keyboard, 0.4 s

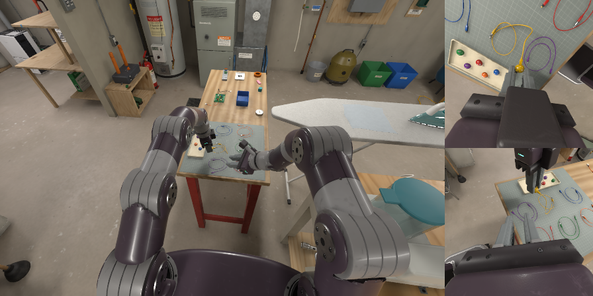R 38 654 495, -65 62 44, 40 -22 89, 24. L -65 710 621, 14 98 13, 22 10 -97, 18. Camera 792, 0 75 66, 100 0 0

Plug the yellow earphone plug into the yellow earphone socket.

R> d1 L> d63 f21 w14 k3 q27 l3 x18
